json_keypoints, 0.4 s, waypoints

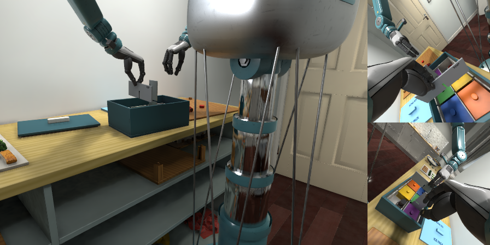R 432 2 1010, -1 14 -99, -9 99 14, 16, tips 15 31 125, 24 63 126, 6 62 125. L 416 180 973, 1 -12 -99, -7 99 -12, 0, tips 15 -42 123, 23 -53 125, 6 -53 124. Base. Camera -415 565 1068, 78 -57 -27, -59 -81 2
{"right": {"points": [433.2, -15.1, 1128.9, 433.3, -15.7, 1007.6, 430.1, 19.7, 1012.8], "thumb": [15.2, 31.3, 124.6], "index": [23.9, 62.6, 125.5], "middle": [6.4, 61.8, 125.5]}, "left": {"points": [414.8, 194.9, 1092.1, 415.0, 190.1, 971.8, 416.4, 170.3, 974.3], "thumb": [15.1, -41.6, 122.9], "index": [22.9, -53.2, 124.7], "middle": [6.3, -53.2, 124.4]}, "base": [0.0, 0.0, 0.000]}

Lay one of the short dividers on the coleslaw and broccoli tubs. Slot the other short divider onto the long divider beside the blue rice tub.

{"right": {"points": [432.6, -15.2, 1129.0, 432.8, -16.3, 1007.6, 429.5, 20.2, 1012.9], "thumb": [15.2, 31.4, 124.6], "index": [24.0, 62.9, 125.1], "middle": [6.4, 62.0, 125.5]}, "left": {"points": [412.3, 196.6, 1082.0, 413.2, 191.2, 961.7, 414.5, 171.4, 964.3], "thumb": [23.3, -85.6, 91.1], "index": [17.7, -28.2, 110.7], "middle": [4.5, -31.3, 109.5]}, "base": [-0.1, -0.3, 0.000]}
